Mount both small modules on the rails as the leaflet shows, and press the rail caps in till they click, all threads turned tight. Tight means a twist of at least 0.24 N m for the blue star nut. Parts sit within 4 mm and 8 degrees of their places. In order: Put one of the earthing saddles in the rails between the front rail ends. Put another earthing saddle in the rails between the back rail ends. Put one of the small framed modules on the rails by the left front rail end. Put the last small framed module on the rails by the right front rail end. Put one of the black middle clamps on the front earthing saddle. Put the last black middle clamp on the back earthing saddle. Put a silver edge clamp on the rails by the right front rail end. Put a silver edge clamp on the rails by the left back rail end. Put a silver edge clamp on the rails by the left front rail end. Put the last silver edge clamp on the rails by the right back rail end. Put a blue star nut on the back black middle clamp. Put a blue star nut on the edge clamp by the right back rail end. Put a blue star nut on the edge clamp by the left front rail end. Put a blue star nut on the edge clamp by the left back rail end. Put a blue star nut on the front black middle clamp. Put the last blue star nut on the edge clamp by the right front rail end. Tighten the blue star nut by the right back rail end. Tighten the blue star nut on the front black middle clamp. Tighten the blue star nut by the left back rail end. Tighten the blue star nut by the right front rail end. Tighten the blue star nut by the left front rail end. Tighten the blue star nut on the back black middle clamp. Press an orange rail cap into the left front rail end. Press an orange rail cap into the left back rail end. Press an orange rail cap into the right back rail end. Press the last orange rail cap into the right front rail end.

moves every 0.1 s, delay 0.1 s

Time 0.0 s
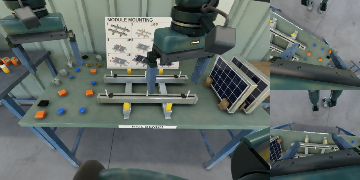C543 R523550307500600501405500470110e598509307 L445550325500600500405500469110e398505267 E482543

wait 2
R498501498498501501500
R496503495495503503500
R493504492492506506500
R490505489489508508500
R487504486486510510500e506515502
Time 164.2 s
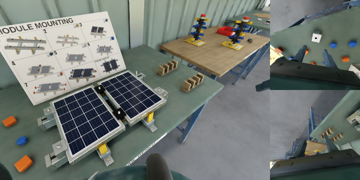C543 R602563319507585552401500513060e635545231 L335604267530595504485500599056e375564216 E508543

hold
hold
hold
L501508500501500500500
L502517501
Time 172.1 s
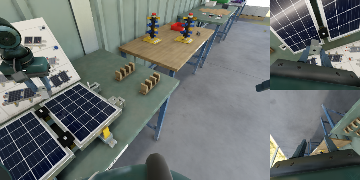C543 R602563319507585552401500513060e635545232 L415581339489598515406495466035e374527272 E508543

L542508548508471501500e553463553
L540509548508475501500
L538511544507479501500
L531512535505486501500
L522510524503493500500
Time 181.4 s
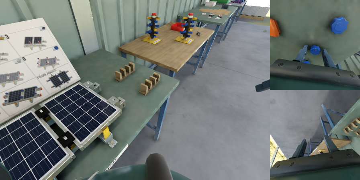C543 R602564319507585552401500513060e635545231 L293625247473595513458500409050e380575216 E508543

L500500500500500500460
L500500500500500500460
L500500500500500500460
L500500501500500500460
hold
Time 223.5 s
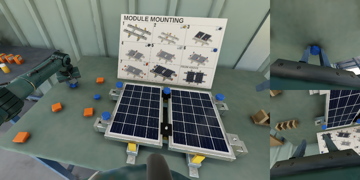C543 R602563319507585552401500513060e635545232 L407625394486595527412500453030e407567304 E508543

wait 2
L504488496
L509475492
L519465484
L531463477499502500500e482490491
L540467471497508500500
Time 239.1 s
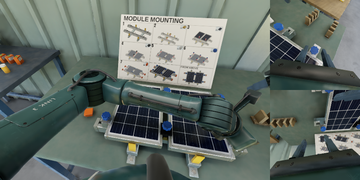C543 R600568324506587549400508498060e634549238 L580588297573567516525495403047e470558313 E508543

R494512512488452478500 L481478503465465500500
R495512512487448479500 L482486503461460500500
R495511511487446480500 L482488504461458500500
R494510511488445482500 L483490503463457501500
R494510510488444483500 L483491503464455501500
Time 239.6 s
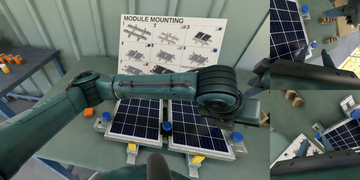C543 R597574330504594535445531422046e630552251 L570577298564576514571448452047e468561313 E508543

R495510510488444486500e491495522 L483493504466454501500
R496510510488444488500 L483494503467453502500
R496510510489443490500 L482496503468452502500e505506496
R495511510490443492500 L482497504470451502500e500494502
R495512511490443494500 L482498505472450502500e493483508
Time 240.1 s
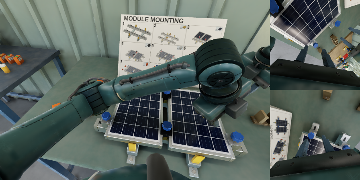C543 R594580336502598518545515412046e625551263 L561573300551585511571451551047e471566310 E508543

R495513511490445496500 L481499504473449503500e491478510
R495514509491451497500 L481500504474448503500e490481509
R496514507493459499500 L482501504476448503500e491484507
R498513506495470500500 L482503504478447504500e490483507
R499511504497480500500 L482504504479446504500e489480507
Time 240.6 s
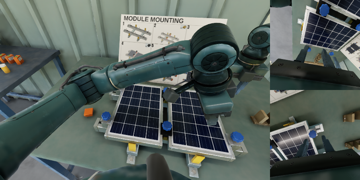C543 R591587341500600503598500481046e619551272 L551573302537592508496493600047e466558314 E508543

R499507502499490500500 L482506504481446504500e489483506
R500502500 L482507503482446505500e489485505
R500500499500500500500 L482508503484445505500e491485504
L482508504486444506500e492488503
R500500500 L482511504488444506500e491488503
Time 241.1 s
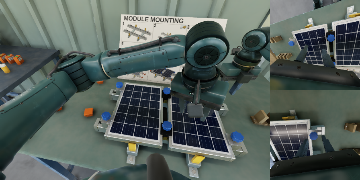C543 R591590342500600500600500500046e618552273 L542576304523597505415517550047e461549317 E508543

L483513504490444506500e493492502
L483514504492444507500e495499501
L484516503493445507500e495494501
L486517503495452506500e492491502
R500500500 L488516503497460505500e495498501
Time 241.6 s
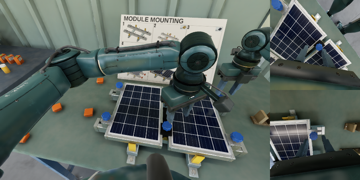C543 R591590342500600500600500499046e618552273 L533584306507600502412507453047e457546318 E508543

L490516502498471504500
L493514501499481503500
L496510501500491502500
hold
L500500500
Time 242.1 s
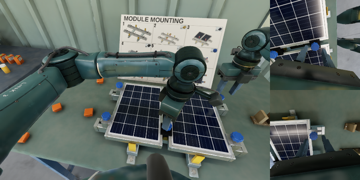C543 R591590342500600500600500499046e618552273 L529591307500600500443500418047e455547319 E508543

hold
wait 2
R499504501500504500500 L501509499500498499500
R498509503500509500500 L501518499500496499500
R497514503500512500500 L500521500
R496516503500512500500 L500518500
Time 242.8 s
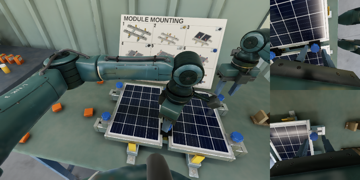C543 R591592342500600500600500493046e617553274 L529594307500600500445500416047e455549319 E508543

R497516502 L500511500
R499513501501503500500
R500508500 L500500500
hold
hold
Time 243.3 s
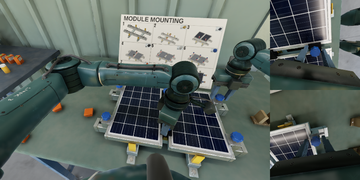C543 R590599343500600500598500482046e617556273 L529599307501600500446500416047e454551318 E508543

R500500500500500500460 L500500500500499500460
R500500500500500500460 L500500500500499500460
R500500500500500500460 L500500500500500500460
R499500500 L500500500500500500466
hold
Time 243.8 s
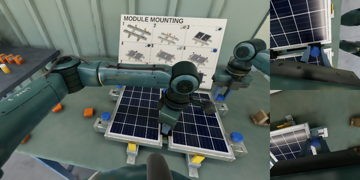C543 R590599343500600501598500481030e617556273 L529599307500600500447500415030e454551318 E508543

hold
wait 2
R498500500500523501500 L500500500500525500500
R498500500500546500500 L500500500500549500500
R498500500500557500500 L500500500500560500500e499493501
R498500500501558500500 L500500501500560500500
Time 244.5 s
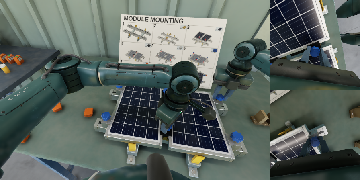C543 R590599343500600500588500452030e617556273 L529599307501600500422500438030e454551318 E508543

R497500501501558499500 L500500501500561500500
R497500501501558499500 L501500501500561500500
R497500501501558499500 L501500501500562500500
R497500502501558499500e498503502 L502500501500561500500e501494501
R496500502501559499500 L502500501500561500500
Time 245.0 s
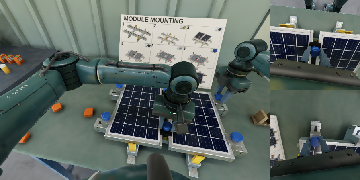C543 R591599343499600500504500400030e616560273 L528600307501600500409501541030e454549319 E508543

R496500502501559499500 L502500501500561500500
R496500503501558499500 L502500500500562500500
R497500503501558499500 L503500500500562500500
R497500504501558499500e497502502 L503500500500562500500e503494500
R497500504502559499500e500496501 L503500500500561500500
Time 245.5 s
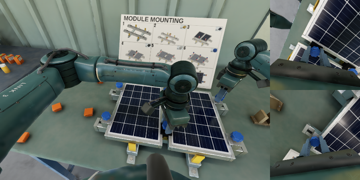C543 R590598342499600499416499446030e615562274 L528599307501600500494500600030e453547319 E508543

R498500504502559499500e500497501 L503500499500561500500
R498500504502558498500e498502502 L503500499500561500500
R498500504502558498500e498503502 L502500499500562500500
R499500504502559497500e500497502 L502500498500562500500
R499500504501559497500e500496501 L502500498500562500500
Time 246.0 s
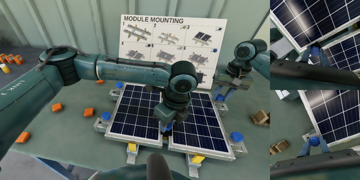C543 R590599342498600499411499546030e615562274 L528599307501600500586499551030e454545319 E508543

R500500504501558497500e497502502 L502500498500561500500
R500500504501559498500e497503502 L501500498500562500500
R500500503501559497500e499498502 L501500498500562500500
R500500503501559497500 L501500498500561500500
R500500502501559498500 L500500498500561500500
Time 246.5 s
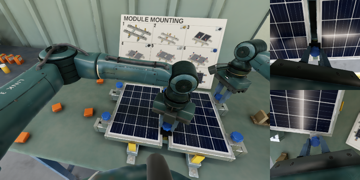C543 R590599343498600500495500600030e615562274 L529600307501600500585499447030e454544319 E508543

R500500502501559498500e497504502 L500500499500562500500
R500500502500554498500 L500500499500558500500
R500500502500535499500 L500500499500537500500
R499500501501515499500 L500500500500514500500
hold
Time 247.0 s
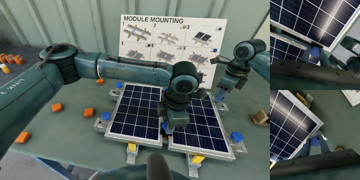C543 R590599343499600500576501565030e614564274 L529600307501600500504500400030e454544319 E508543

hold
R499500501500475500511 L499500500500476500511
R499500501500450500500 L499500500500451500500e500499500
R500500501500439500500 L500500500500439500500
R501500500500439500500 L500500500500438500500
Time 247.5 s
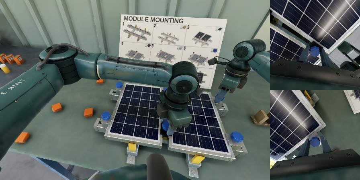C543 R590599343499600500553501585040e614563274 L529600307501600500534499406041e454544319 E508543

R501500500500439501500 L500500500500438500500
R500500500499438501500e504491499 L500500500500438500500e500500500
R500500500499438501500 L500500500500438500500
R500499500499438501500 L500500500500439500500
R500500500499439501500 L500500500500439500500
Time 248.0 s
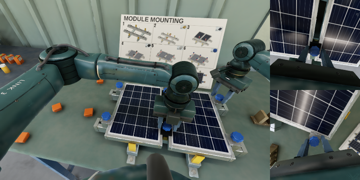C543 R590599343500600500448500585041e616559274 L529600307501600500599499489041e454544319 E508543

R500500500500439501500 L500500499500439500500e500500500
R500500500500439501500 L500500499500438500500
R500500500499438501500 L500500500500438500500
R501500500499438501500 L500501500500438500500
R500500500500438501500e503493499 L500500501500439500500
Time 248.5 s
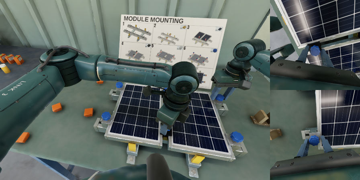C543 R590599343499600500400499492041e616557274 L529600307501600500555499584041e454546319 E508543

R500500500500439501500 L500500500500439500500e500500500
R500500499499439500500 L500500500500438500500
R500500500499438500500 L500500500500438500500
R500500500500438501500 L500500500499439500500
R500500500500439501500 L500500500500439500500e499502500
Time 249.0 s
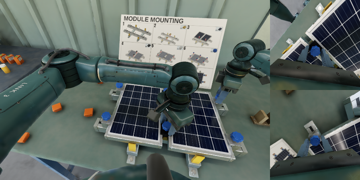C543 R590599343500600500463500407041e617555274 L529600307501600500449500586041e454547319 E508543

R500500500499439501500 L500500500500438500500
R500500500499438501500 L500500500500438500500
R500500500499438501500 L500500500500439500500
R500500500500439501500e502494500 L500500500500439500500e501503499
R500500500500439501500 L500500499500438500500
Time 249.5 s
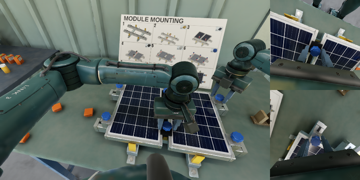C543 R590599343499600500567500425041e617554273 L529600307501600500400501494041e454550318 E508543

R501500500500439501500 L500500500500438500500
R501500500499442501460 L500500500500442500460
R500500500500463500500 L500500500500463500500
R499500500500485500500
L500501500501498500500
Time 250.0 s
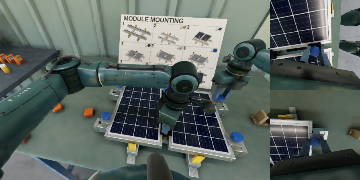C543 R590599343500600500599500512032e618552273 L529599307501600499449500414031e454552318 E508543

R499500500500504500500 L500501500500504500500
R499500500500525500500 L500501500500524500500e500493501
R499500500500547500500 L500501500500547500500
R499500500501559499500 L500501500500559500500
R499500500501562499500e500501500 L501501500500562500500
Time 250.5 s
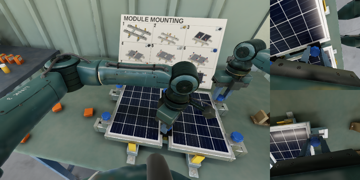C543 R590599343499600500598501482031e618552273 L529600307501600500425500434031e454550318 E508543

R498500500500563499500 L501500500500562500500
R498500500500563499500 L501500500500562500500
R498500501500563498500 L501500500500562500500
R497500501500562498500 L501500500500562500500
R497500501500562499500e498501502 L502500500499563500500e500494501
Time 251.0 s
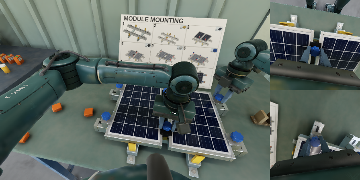C543 R590599343499600500528501404031e618554273 L528600307501600500407500536031e454549319 E508543

R497500502501563500500 L502500500499563500500
R498500502501563500500 L502500500500562500500
R498500502501562499500 L502500500500562499500
R498500503501562499500 L502500500500563499500
R498500503501563499500e498502502 L502500500500563500500e501494500
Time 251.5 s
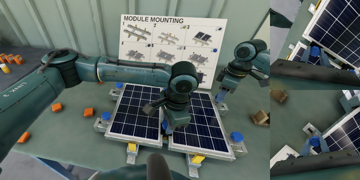C543 R590599342499600500427499431030e617556273 L528600307500600500491500600031e454547319 E508543

R498500503502563499500 L502500499500562500500
R498499503502563498500 L502500499499562499500
R499499503501563498500 L502500499499562499500
R499499503502563498500 L502500499499563500500
R499499503501563497500 L502500499500563500500e502495500
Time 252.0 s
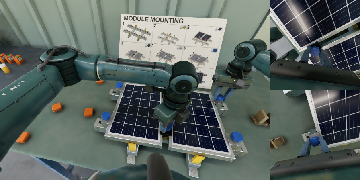C543 R590599342498600499406499534030e616558273 L528600307500600500585500553031e454545319 E508543

R499499503501562497500 L501500499500562500500
R499499503501562497500e498502501 L501500500499562499500
R499499503501562497500 L501500500499562500500
R499499502501563498500 L501500500500562500500
R499499502500563498500 L501499500500562500500
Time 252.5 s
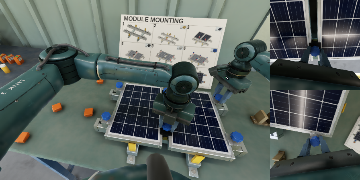C543 R590599343499600500488500599030e615561273 L528600307500600500585500448030e454544319 E508543

R499499502500563498500 L501499500500562500500e501496500
R499499502501559498500 L501499500499558500500
R499498502501538499500 L501499500500538500500
R499498502501515499500 L501499500500515500500
hold
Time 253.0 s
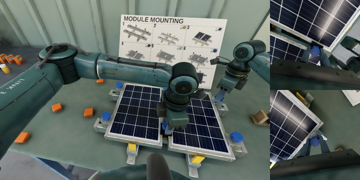C543 R590600343499600500576501565030e614564274 L528600307500600500504500400030e454544319 E508543

hold
R500500500500500500500
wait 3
R499499501500476500511 L501499500500475500511
R499499502500452500500 L501499500500450500500
R499499501500440501500 L501499500500439500500
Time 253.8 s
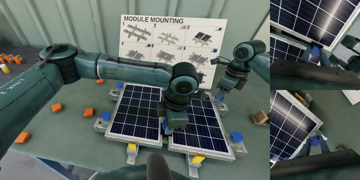C543 R590599343499600500569501572034e614564274 L529600307500600500513500401031e454544319 E508543

R500500500499439501500 L500500500500438500500e500501500
R500500500499439501500 L500501500500438500500
R501500500500439501500 L500500500500439500500
R501500500500438501500e504492499 L500500500500439500500
R500500500499438501500 L500500500500438500500
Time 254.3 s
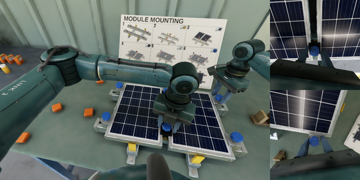C543 R590599343500600500468500595041e615561274 L529600307501600500594499467041e454545319 E508543

R500500500499439501500 L499500500500438500500e500500500
R500500500499439501500 L499500500500438500500
R500499500500438501500 L500500500500438500500
R500500500500438501500 L500500499500439500500
R500501500499439501500e502493499 L500500500500439501500e501501500
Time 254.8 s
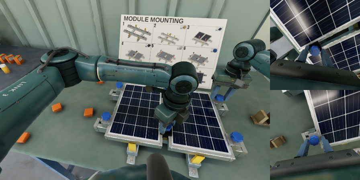C543 R590599343499600500401499514041e616558274 L529600307501600500571500570041e454546319 E508543

R500500500499439500500 L500500500500439501500
R500499500500439500500 L501500500500438500500
R500500499499438501500 L500500500500438500500
R500500500499438501500 L500500500500439500500e500501500
R500500500499439501500 L500500500500439500500
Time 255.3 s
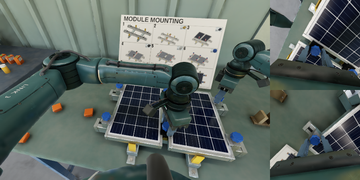C543 R590599343500600500443500418041e617556273 L529600307501600500470501595041e454549319 E508543

R500500500500439501500 L500500500500438500500
R500500500500438501500e502494499 L500500500500438500500
R500500500500438501500 L500500500500438500500
R501500500499439501500 L500500500500439500500
R501500500499439501500 L500500500500439500500
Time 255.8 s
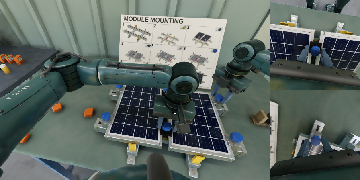C543 R589599343499600500548501412041e617554273 L529600307501600500401501516041e454550318 E508543

R500500500500439501500 L500500500500438500500e500502500
R500500500500438501500 L500500499500438500500
R500500500500442501460e501496500 L500500500500443500460
R500500500500463500500 L500500500500463500500
R500500500500486500500 L500501500
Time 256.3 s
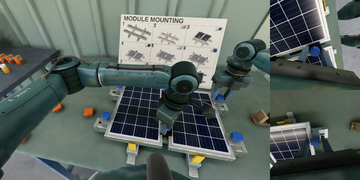C543 R590599343499600500600501501036e618552273 L529600307501600500440500420040e454552318 E508543

hold
R499500500500504500500 L500501500500504500500
R499500500500524500500 L500501500500524500500
R499500500500547499500 L500501500500547500500
R499500500500560499500 L500501500500560500500
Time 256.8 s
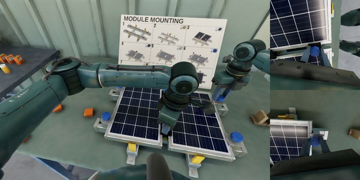C543 R590599343499600500600501501031e618552273 L529600307501600500440500420031e454553318 E508543

R499500500501562499500e500501500 L500500500500563500500
R498500500501562498500 L501500501500562500500
R498500500500563498500 L501500501500563500500
R498500501500563499500 L501500501500563500500e500492501
R497500501500562499500 L501500501500563500500
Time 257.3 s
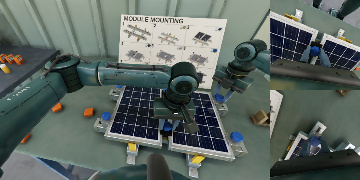C543 R590599343500600501548501412031e618554273 L528600307501600500401501515031e454551318 E508543

R497500501500562499500 L502500501500562500500
R497500502500562499500e498502501 L502500500500562500500
R497500502501563500500 L502500500500563500500
R498500502501563500500 L502500500500563500500
R498500502501562499500 L502500500500563500500
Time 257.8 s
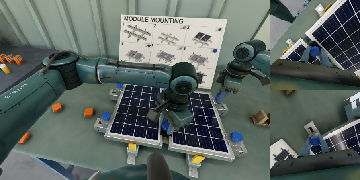C543 R590599343500600500443500418030e617556273 L528600307500600500469500595031e454548319 E508543

R498500503501562499500 L502500500500563499500e502495500
R498500503502563499500 L502500499500563499500
R498500503502563498500e499502501 L502500499499563500500
R499500503502562498500 L502500499499563500500
R499499503502562498500 L502500499499563500500e502496500
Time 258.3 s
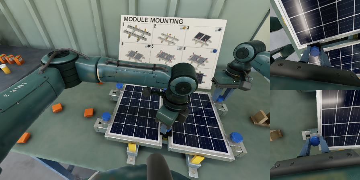C543 R590600342499600499401499514030e616558273 L528600307500600500571500570031e454547319 E508543

R499499503501563497500 L502500499499563499500
R499499503501563497500 L502500498499563500500
R499499503501562497500 L501500498499562500500
R499499502501562497500 L501500498499563500500
R499499502501563498500 L501499498499563500500e502496500
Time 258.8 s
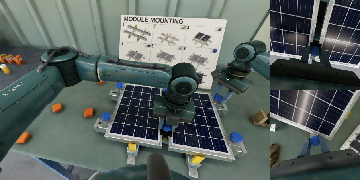C543 R590600343498600500468500595030e615561273 L529600307501600500595500468031e454546319 E508543

R499499502501563498500e497504503 L501499499499563500500
R499499502500562498500 L500499499500563500500
R499499502500558498500 L500499499500558500500
R498499502501538499500 L500499499500537500500
R498499502501516499500 L500499499500515500500
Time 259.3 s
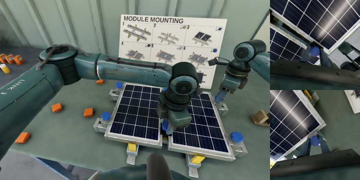C543 R590599343499600500569501573030e614564274 L529600307501600500515500401031e454544319 E508543

hold
hold
R500500500500500500500
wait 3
R499499501500476500511 L500499500500475500510
R498499502500451500500 L500499500500451500500
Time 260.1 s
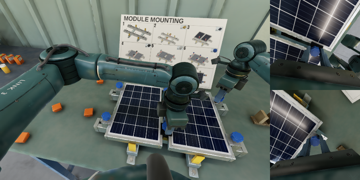C543 R590599342499600500578501563030e614565274 L529600307501600500502500400031e454544319 E508543

R498499502500439501500 L500500500500439500500
R500500501499439501500 L500501500500438500500e500501500
R501500500499439501500 L500500500500438500500
R501500499500439501500e504491500 L500499500500439500500
R500500499500439501500 L500500500500439500500
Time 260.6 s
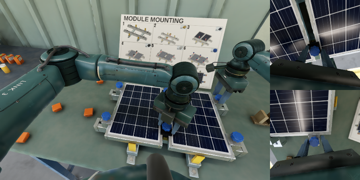C543 R590599343499600500490500600041e614562274 L529600307501600500585499447041e454545319 E508543

R500500500500438501500 L500500500500438500500
R500500500499438501500 L500500500500438500500
R500500500499439501500 L499500500500438500500e499502500
R500500500499439501500 L500501500500439500500
R501500500500438501500 L500500500500439500500
